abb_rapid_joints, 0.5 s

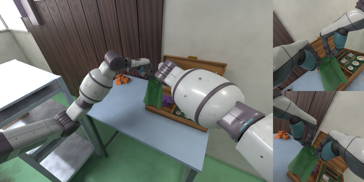R joints 118 43 -95 98 49 -43 63, 883 -72 1134, 31 23 -92, 91 22 36, 0, tips 17 54 152, 31 64 155, 6 70 152. L joints 74 12 -26 96 29 -76 19, 886 1 1137, 30 -26 -92, -89 28 -36, 0, tips 17 -55 151, 31 -59 154, 6 -72 152. Torso joints 475. Base. Camera 289 -304 1554, 65 45 -61, 52 -85 -8
T_ROB_R: MoveAbsJ [118.4,42.9,-94.9,98.5,49.5,-43.2,63.4], vmax, fine, tool0;
T_ROB_R: g_MoveTo 0.0;
T_ROB_R: Set_thumb [16.8,53.6,152.2];
T_ROB_R: Set_index [31.0,63.5,155.3];
T_ROB_R: Set_middle [6.3,70.5,151.5];
T_ROB_L: MoveAbsJ [74.3,12.4,-25.7,95.7,29.1,-76.0,19.0], vmax, fine, tool0;
T_ROB_L: g_MoveTo 0.0;
T_ROB_L: Set_thumb [17.2,-55.2,151.1];
T_ROB_L: Set_index [30.6,-59.4,153.9];
T_ROB_L: Set_middle [6.4,-72.5,152.2];
Set_torso [475.0];
Set_base [0.0,0.0,0.0];

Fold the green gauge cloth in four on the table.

T_ROB_R: MoveAbsJ [117.4,42.5,-96.1,93.0,55.3,-38.0,56.7], vmax, fine, tool0;
T_ROB_R: Set_thumb [26.1,86.1,136.2];
T_ROB_R: Set_index [27.9,37.3,142.9];
T_ROB_R: Set_middle [6.6,66.4,150.2];
T_ROB_L: MoveAbsJ [76.2,12.7,-30.2,90.8,28.7,-72.2,22.8], vmax, fine, tool0;
T_ROB_L: Set_thumb [25.6,-83.3,137.7];
T_ROB_L: Set_index [28.3,-37.3,142.5];
T_ROB_L: Set_middle [6.8,-65.7,149.4];
